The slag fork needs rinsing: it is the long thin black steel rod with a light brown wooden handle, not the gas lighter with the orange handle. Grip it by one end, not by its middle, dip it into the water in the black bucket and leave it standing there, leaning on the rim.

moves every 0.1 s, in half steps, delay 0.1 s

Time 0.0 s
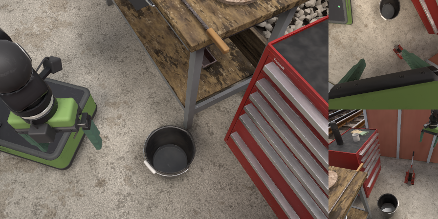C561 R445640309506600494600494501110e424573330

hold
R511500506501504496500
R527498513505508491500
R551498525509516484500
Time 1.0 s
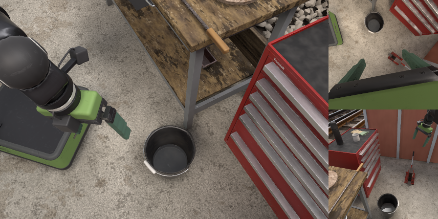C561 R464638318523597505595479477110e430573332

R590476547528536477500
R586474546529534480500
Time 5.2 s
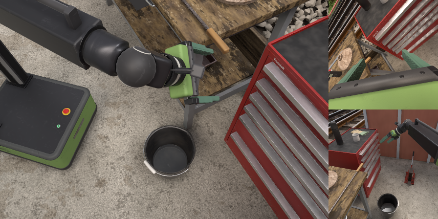C561 R528644357565566539510543410110e463600345

R500566500e502560501
R500564500e500560500
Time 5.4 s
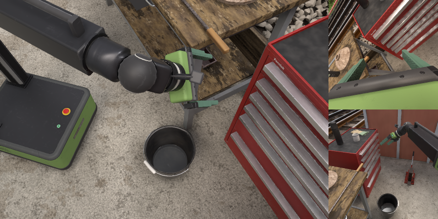C561 R528649357565566539510543410110e463605345

R500564500e500560500
R500564500e500560500
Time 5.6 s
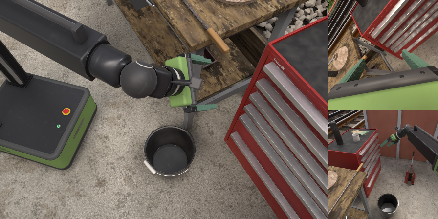C561 R528654357565566539510543410110e463610345

R500564500e500560500
R501564498e500560500
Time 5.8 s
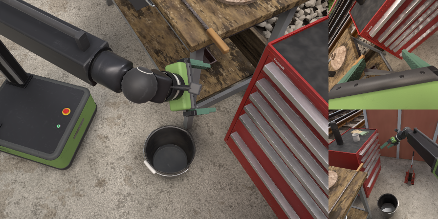C561 R528659357565566539510543410110e463615345

R500562500e500560500
R500556500e496560499
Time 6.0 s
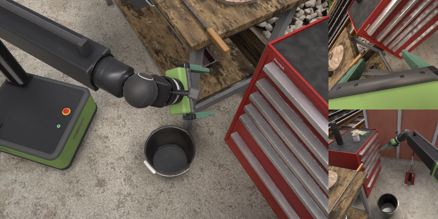C561 R528664357565566539510543410110e463620345

R500546500e494552498
R500532500e496538499
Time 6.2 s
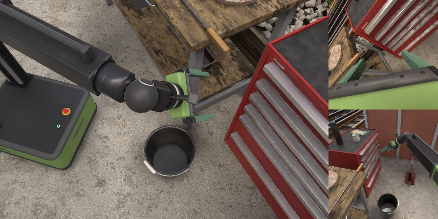C561 R528669357565565539511543410110e463625345

R500518500e498520499
hold
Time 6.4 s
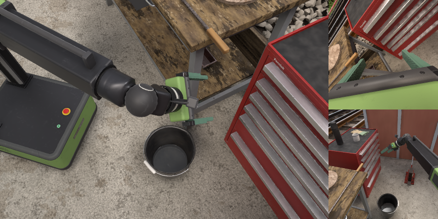C561 R528672357565565539511543411110e463629344

hold
hold
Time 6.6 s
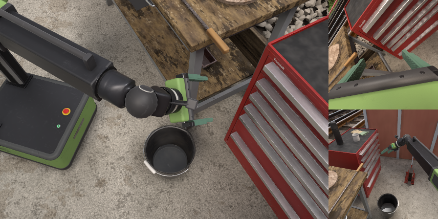C561 R528673357566564539511544411110e463630344

hold
R500504500
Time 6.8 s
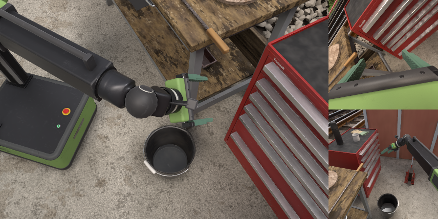C561 R528673357566564539511544411110e463630344

R500512500e500514500
R500526500e500526500
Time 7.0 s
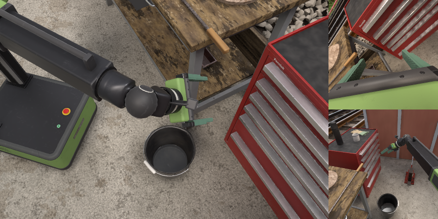C561 R528673357566564539511544411110e463630344

R500538500e500540500
R500552500e502548501
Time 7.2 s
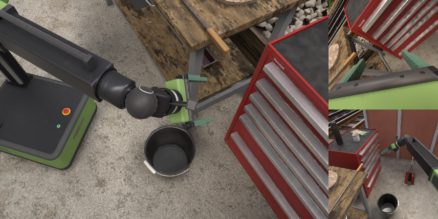C561 R528675357566564539511544411110e463631344

R500562500e504556501
R500570500e506558502
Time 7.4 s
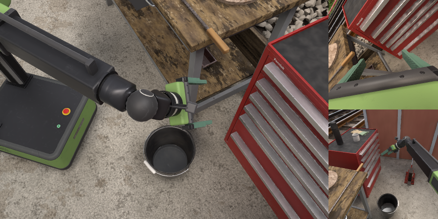C561 R528678357565564539511543411110e463635344

R500570500e504560501
R500568500e504560501
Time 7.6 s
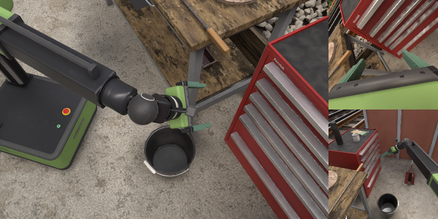C561 R528684357565565539511543410110e463640345

R501566498e502560501
R500566500e502560501
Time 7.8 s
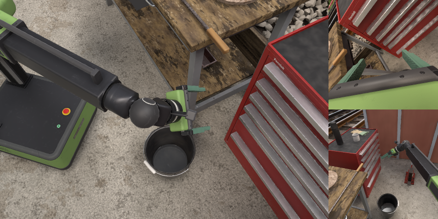C561 R528689357565566539510543410110e463645345

R500566500e502560501
R500566500e500560500
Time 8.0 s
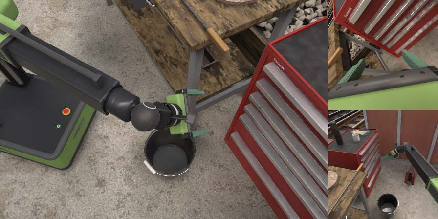C561 R528694357565566539510543410110e463650345

R500564500e500560500
R500566500e502560501
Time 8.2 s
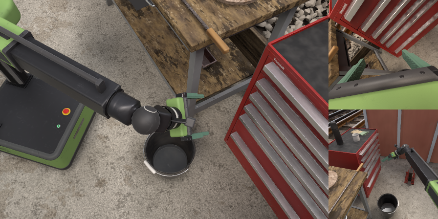C561 R528699357565566539510543410110e463655345

R500566500e500560500
R500564500e500560500
